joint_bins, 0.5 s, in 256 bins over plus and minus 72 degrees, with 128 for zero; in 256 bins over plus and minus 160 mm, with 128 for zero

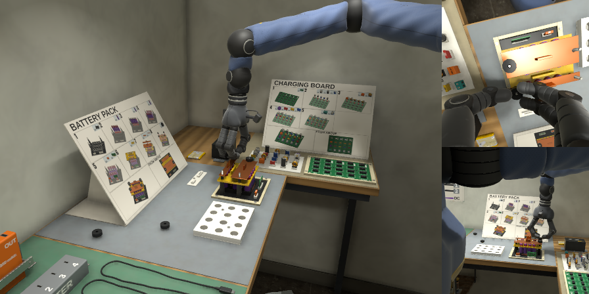R joints 105 58 -114 105 -75 6 64, 725 -420 885, 1 5 -100, 30 95 5, 10, tips 0 -17 158, 15 12 159, -15 19 161. Torso joints 664. Base. Camera 459 615 1320, 27 -90 -35, -96 -30 1

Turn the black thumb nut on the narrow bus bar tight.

130 128 126 128 129 129 128 27 128 123 130 128 130 128 128 137 131 127 128 128 128
